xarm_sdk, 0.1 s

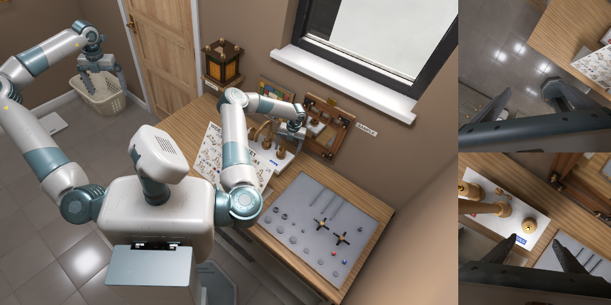R 603 -493 164, 1 0 -100, -32 -95 0, 98. L 605 323 514, 0 0 -100, 0 -100 0, 128. Base. Camera -328 -185 1279, 63 -1 -78, 2 -100 2
right.set_servo_cartesian([602.7, -493.2, 163.6, 179.9, -0.4, -18.4])
right.set_gripper_position(651)
left.set_servo_cartesian([605.1, 323.3, 514.1, 179.9, 0.2, 0.0])
left.set_gripper_position(850)
base.move(0.0, 0.0, 0.0)

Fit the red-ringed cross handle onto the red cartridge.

right.set_servo_cartesian([535.6, -521.2, 159.2, 180.2, 0.0, -5.9])
left.set_servo_cartesian([605.1, 323.1, 514.1, 180.0, 0.1, 0.0])
base.move(-0.1, 0.1, 0.0)
